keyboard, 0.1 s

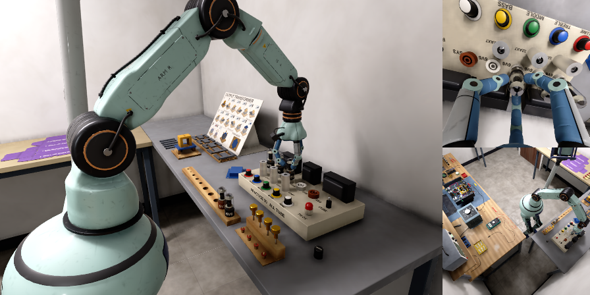R 219 366 840, 0 100 -1, -17 1 99, 31, tips 0 -23 146, 20 11 146, -21 12 146. Base. Camera 493, -2 33 94, 100 5 0

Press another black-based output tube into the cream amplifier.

> z11 thumb 0 0 1 index -1 -1 1 middle 1 -1 1
